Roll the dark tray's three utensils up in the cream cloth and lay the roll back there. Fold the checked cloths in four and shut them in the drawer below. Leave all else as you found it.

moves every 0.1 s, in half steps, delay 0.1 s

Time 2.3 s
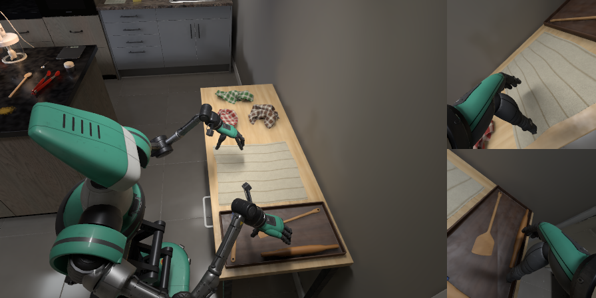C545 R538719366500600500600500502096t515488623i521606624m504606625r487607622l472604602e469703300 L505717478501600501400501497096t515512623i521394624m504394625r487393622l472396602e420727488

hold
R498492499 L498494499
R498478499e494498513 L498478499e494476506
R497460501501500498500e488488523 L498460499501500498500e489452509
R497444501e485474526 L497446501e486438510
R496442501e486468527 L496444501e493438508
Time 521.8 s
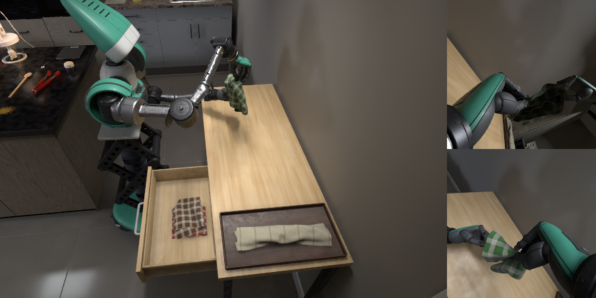C545 R516659533499600502584500555000t515533624i523547624m502547626r487547621l473549609e460651454 L510689551521456413403500476000t517460625i524450626m504452626r488454622l472451609e393722591

R501506482510506505500 L501476512530506504500
R501506480512508505500 L503472512532508504500
R501506480512508507500 L503470510532508506500
R499506482512508507500 L502472508532506506500
R499506484512506507500 L500470508532506506500
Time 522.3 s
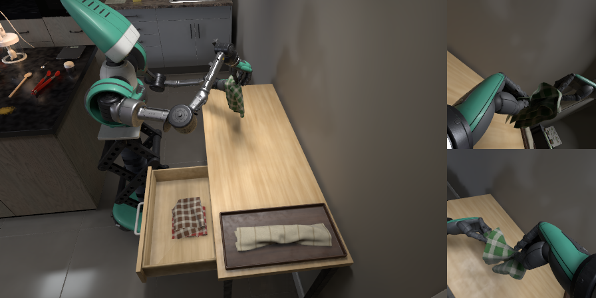C545 R517660529494599512587499549000t515533624i523547624m502547626r487547621l473549609e459654449 L511683553518481403402501482000t517459625i525450626m504452626r488454622l472451609e398712613

R501504484512506507500 L500470508532506504500
R501504486512508507500 L502470508532506504500e527414567
R499504488512508505500 L502470506534506502500
R499506490512508505500 L502468508534504500500
R499508490512508505500 L502470506534504500500
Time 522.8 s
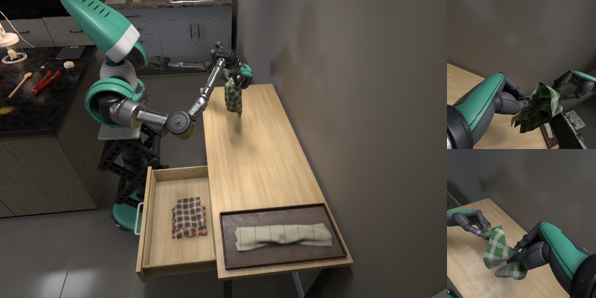C545 R517661526490597522590499544000t515533624i523547624m502547626r487547621l473549609e457658445 L511677555514507401401501486000t517459625i525450626m504453626r488454622l472451609e404692632

R499506490514508505500 L502468504534504500500
R497504490514508505500 L502468502534504500500
R497504490514508505500 L502468502534502500500
R498504492514508505500 L504466502534502498500
R498506494514508507500 L504462502532502498500
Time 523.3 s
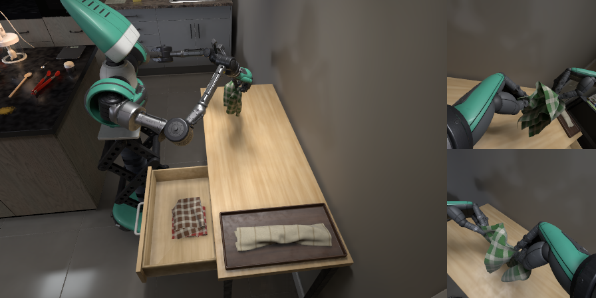C545 R516663524487593536593499537000t515533624i523547624m502547626r487547621l473549609e455662440 L512670556511539408401504490000t517459625i525450626m504453625r488454622l472451609e410678636

R500506496514508507500 L502460504532500500500
R500504500518508505500 L500456504532498500500
R498504506520508505500 L500454504532494500500
R497504510522510507500 L500450504532492500500
R497502514522510507500 L500446506532490500500
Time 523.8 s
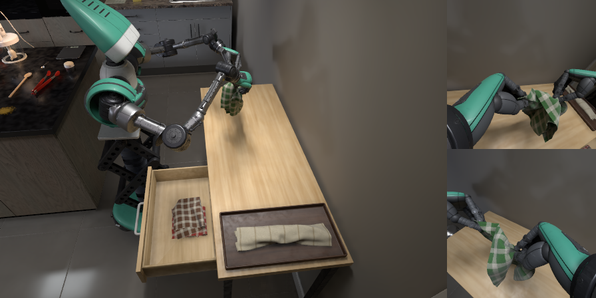C545 R516664524485586549595499530000t515533624i523547624m502547626r487547621l473549609e453667437 L512661558512561421401506490000t517459625i525450626m504453625r488454622l472451609e416668635

R497504516522508507500 L502446504532490500500
R499502518522508505500e492518492 L502446502530488502500
R499502520522508505500 L502448500528488503500
R499500520522508505500 L500448498524486503500e525446479
R497494520524508505500 L500448496522486503500
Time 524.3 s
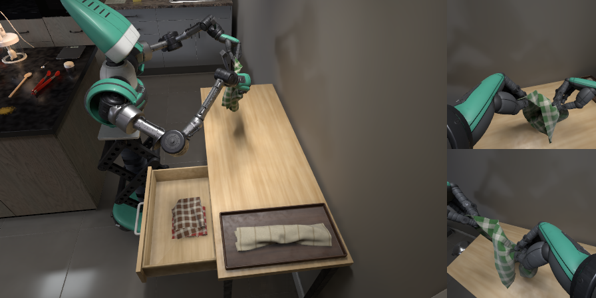C545 R516664530485572567598500522000t515533624i523546624m502547626r487547621l473549609e451673436 L513647559518581444402508481000t517459625i525450626m504453625r488454622l472451609e425656631

R497490522522508505500 L500448496522484503500
R497490522522506505500 L500454496522486503500
R499488520518504503500 L500460496516488501500
R499494514512504501500 L500472498512492501500
L500484500
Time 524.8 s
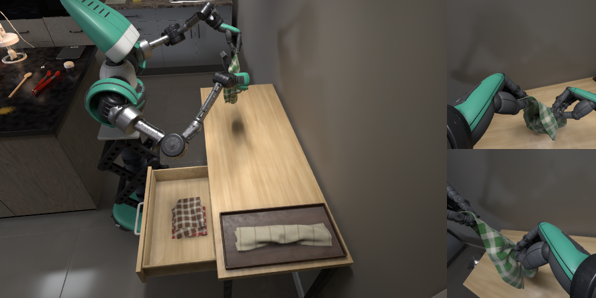C545 R515662535486559579599500517000t515533624i523546624m502547626r487547621l473549609e449677437 L513637559521589459405509471000t517459625i525450626m504453625r488454622l472451609e431644624

R500498502 L500494500502498500500
hold
hold
hold
Rt502520493i497492496m502497497r500504501l499504501
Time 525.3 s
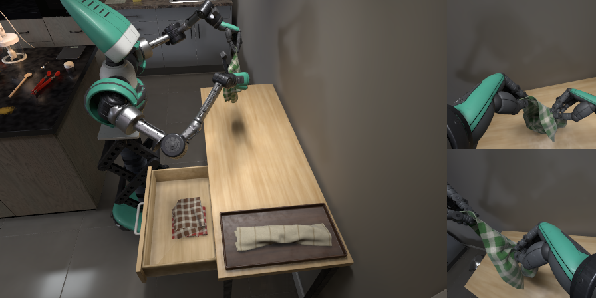C545 R515661536487557581599500516000t515533624i523546624m502547626r487547621l473549609e449678437 L513635559522590462405510469000t517459625i525450626m504453625r488454622l472451609e432642622

R498498500t501506498i498506501m501509500r500511501l498512501
Rt500494500i500519501m501516500r500519500l499518500
Rt500490501i500520501m501516500r500514500l501518499
R500500500t500488501i499516500m501513499r501507499
Rt500494501i499509500m501509500r501507500l501506500
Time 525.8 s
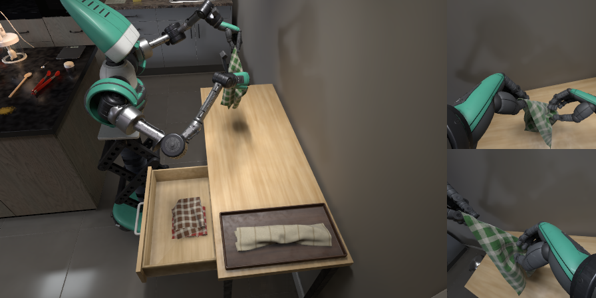C545 R515661536487558581599500516021t515528624i522564626m504563625r487564622l472568609e449678437 L513635559522590462405510469000t517459625i525450626m504453625r488454622l472451609e432642622

Ri499503500m500505500
Ri500501500r500505500l500501500
hold
hold
hold
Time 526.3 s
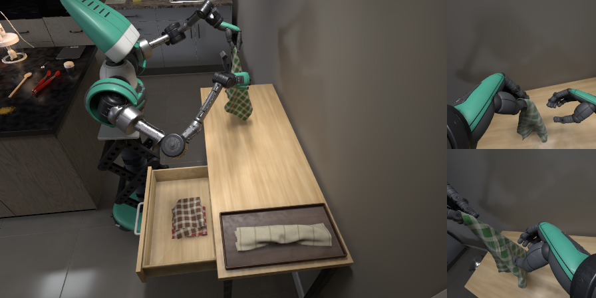C545 R515661536487558581599500516030t515524625i521569626m504570625r488570621l472572609e449678437 L513635559522590462405510469000t517459625i525450626m504453625r488454622l472451609e432642622

hold
hold
R499500486506502502500
R498502470512504501500
R500508454516504501500
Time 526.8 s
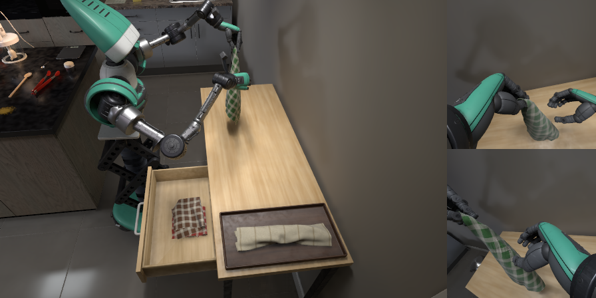C545 R515661535487555582599500515030t515524625i521569625m504570625r488570621l472572609e449678436 L513635559522590462405510469000t517459625i525450626m504453625r488454622l472451609e432642622

R499512446520504503500
R497520446522506503500
R497528450522506503500
R496538456522506503500
R496548458524506501500
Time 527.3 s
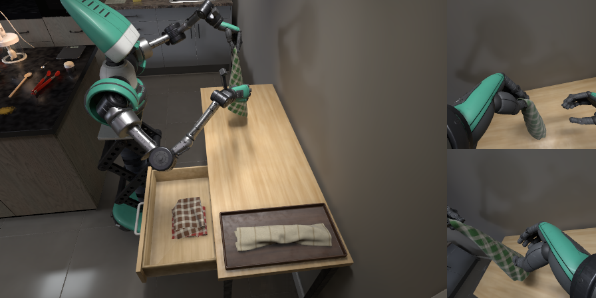C545 R515666522491540591599500510030t515524625i521569625m504570625r488570621l472572609e439685427 L513635559521590462405510469000t517459625i525450626m504453625r488454622l472451609e432642622

R494556462524506501500
R494558464522504501500
R494556470520504501500
R495556474520504503500
R495556480518504503500
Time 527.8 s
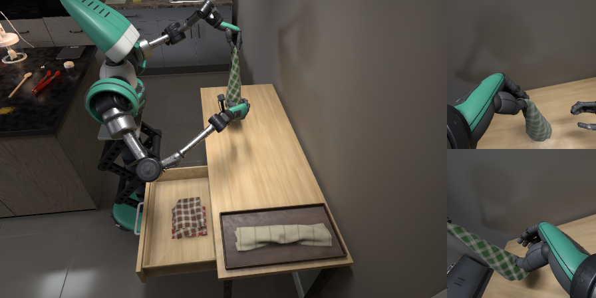C545 R514679513495521598600500506030t515524625i521569625m504570625r488570621l472572609e425695421 L513635559521590462405510469000t517459625i525450626m504453625r488454622l472451609e432642622

R495556480516504501500
R495558482516504499500
R495558486516502499500
R496550492514502501500
R498534496510502501500
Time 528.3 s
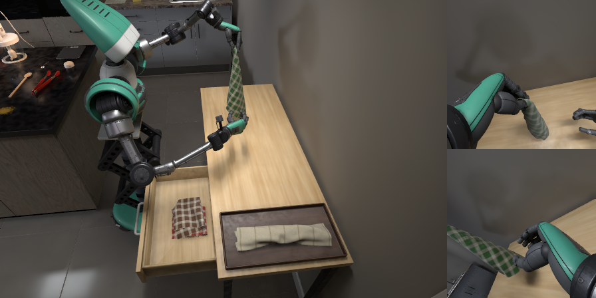C545 R513694509497506600600500503030t515524625i521569625m504570625r488570621l472572609e415706425 L513635559522590462405510469000t517459625i525450626m504453625r488454622l472451609e432642622

R498518498
hold
hold
hold
hold
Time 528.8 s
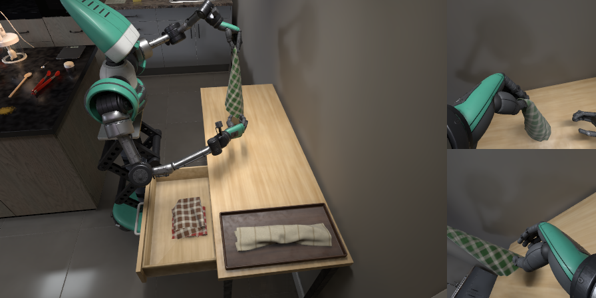C545 R513697508498503600600500502030t515524625i521569625m504570625r488570621l472572609e412709429 L513635559522590462405510469000t517459625i525450626m504453625r488454622l472451609e432642622

hold
hold
hold
hold
hold
